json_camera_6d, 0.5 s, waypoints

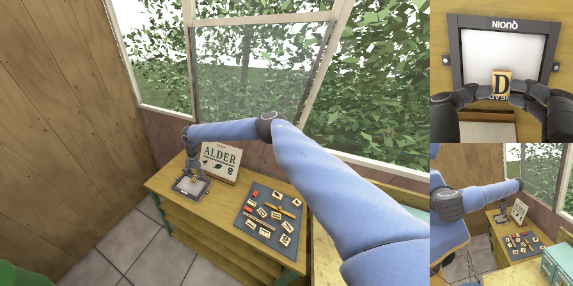R -140 236 992, -1 81 59, -88 -28 37, 28, tips 0 -27 159, 15 24 161, -15 24 160. Camera 1660, 0 -81 -58
{"arm": {"position": [-0.140, 0.236, 0.992], "rotation": [-0.468, 0.512, -0.720, -0.883, -0.284, 0.373], "gripper": 0.028, "thumb": [0.000, -0.027, 0.159], "index": [0.015, 0.024, 0.161], "middle": [-0.015, 0.024, 0.160]}}

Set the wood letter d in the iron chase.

{"arm": {"position": [-0.139, 0.243, 1.000], "rotation": [-0.469, 0.513, -0.719, -0.883, -0.284, 0.373], "gripper": 0.013, "thumb": [0.000, -0.022, 0.157], "index": [0.015, 0.020, 0.159], "middle": [-0.015, 0.020, 0.159]}}
